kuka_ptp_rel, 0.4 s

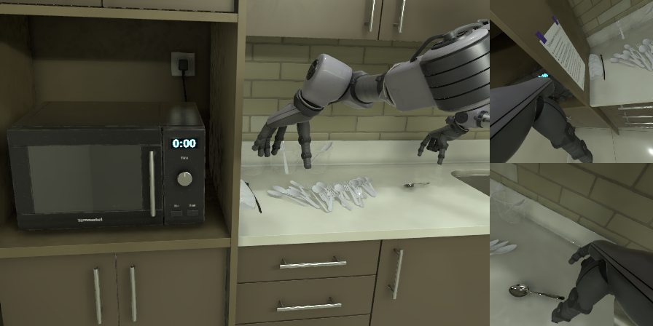R joints 5 20 87 17 -53 29, 528 -401 107, 10 25 -96, 92 -40 -1, 60, tips 15 -6 124, 25 94 126, 5 44 74, -11 40 66, -27 38 60. L joints -24 72 122 38 -49 42, 435 450 272, 0 0 -100, -100 0 0, 96, tips 15 12 123, 26 -105 124, 5 -106 125, -16 -106 122, -40 -102 103. Torso joints 781. Base. Camera -266 1184 574, 72 -62 -30, -64 -76 4

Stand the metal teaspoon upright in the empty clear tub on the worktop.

R: PTP_REL {A1 0.79, A2 -1.31, A3 -5.28, A4 -0.13, A5 4.29, A6 -1.89}
R: GRIP(36.2)
R: SET_thumb({thumb_x 0.2, thumb_y 13.6, thumb_z -10.2})
R: SET_index({index_x -0.9, index_y -14.3, index_z -15.1})
L: PTP_REL {A1 0.11, A2 -0.13, A3 0.00, A4 0.03, A5 -0.11, A6 -0.13}
